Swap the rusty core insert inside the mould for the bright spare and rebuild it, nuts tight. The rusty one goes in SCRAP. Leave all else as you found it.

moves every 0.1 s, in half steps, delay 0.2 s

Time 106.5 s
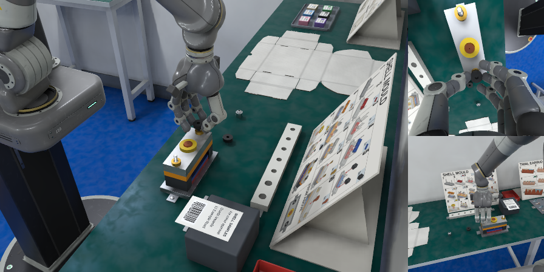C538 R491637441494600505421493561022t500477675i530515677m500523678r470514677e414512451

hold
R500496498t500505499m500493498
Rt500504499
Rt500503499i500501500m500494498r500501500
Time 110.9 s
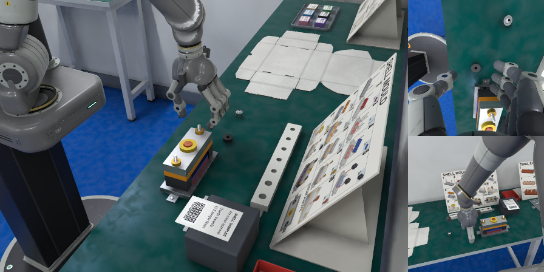C538 R491644466506600498591493459078t500446676i530548678m500548678r470547678e409510462

R489470412500500506500
R485492396502500506500
R485500394502500504500
R483504394500500504500
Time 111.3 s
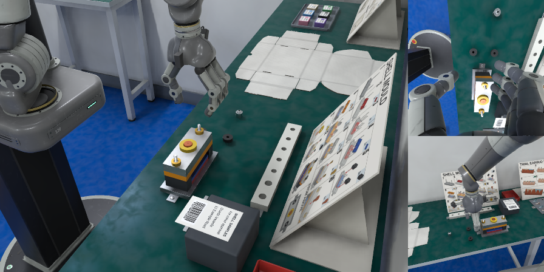C538 R489632452503600499591497459076t500449676i530548678m500548678r470548678e404509459

R485510400500500504500
R490540430
R495566462500500502500
R498562486
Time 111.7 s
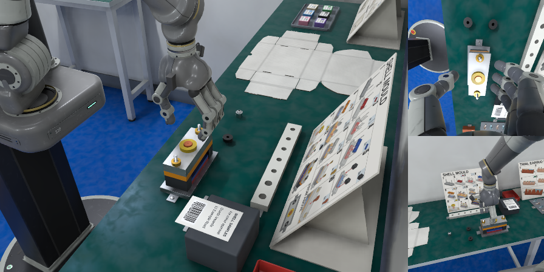C538 R485634430501600500591499459076t500449676i530548678m500548678r470548678e408510455

R500540498t500504500i500496500m500496500r500496500
R498520502t500512500i500488500m500488500r500488500
R500508502t500512500i500488500m500488500r500488500
Rt500507500i500495500m500495500r500495500
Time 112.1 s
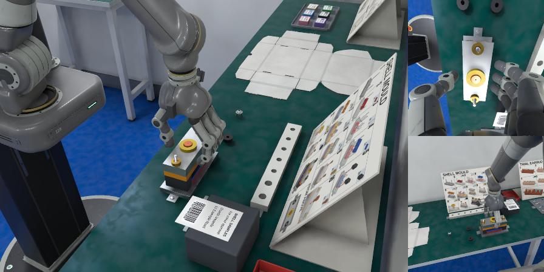C538 R485645427500600501591501459072t500451676i530546678m500546678r470546678e415512453

R500500500t500509498i500496499m500496499r500496499
Rt500522493i500489497m500489497r500489497
Rt500536487i500481495m500480495r500481495
Rt500537486i500480495m500479495r500479495
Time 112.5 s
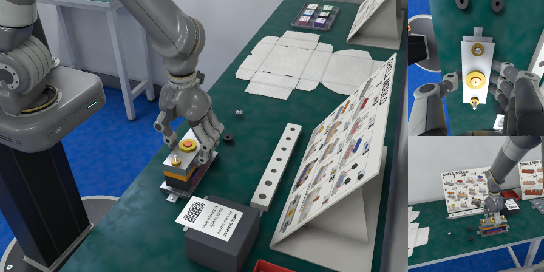C538 R485646427500600500591500459053t500461675i530538678m500538678r470538678e415512453

Rt500538486i500477495m500477495r500477495
Rt500537487i500478495m500478495r500478495
Rt500535487i500479495m500479495r500479495
Rt500534488i500480495m500480495r500480495
Rt500533489i500481496m500481496r500481496
Rt500532490
Rt500531490i500482496
R500498500m500482496r500482496
Rt500530490
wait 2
R498490500
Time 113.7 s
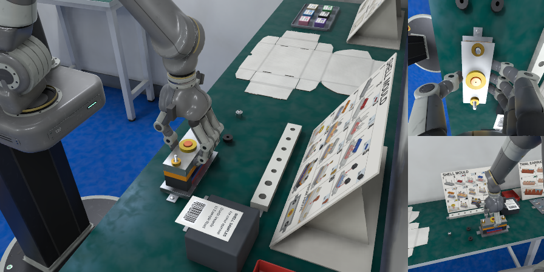C538 R485646427500600500591500459051t500462675i530537678m500537678r470537678e415512453

R498482500
R500478500
R500474500t500529491i500483496m500483496r500483496
R500462500
R500452500
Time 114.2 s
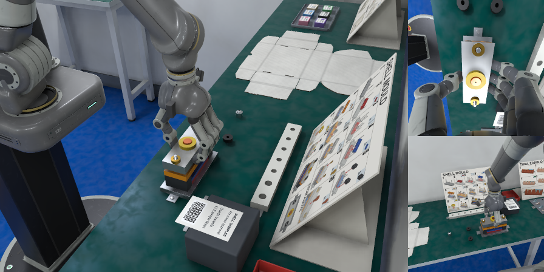C538 R485643427500600500591500459051t500462675i530537678m500537678r470537678e412511454

R500452500
R500460500
R500476500
hold
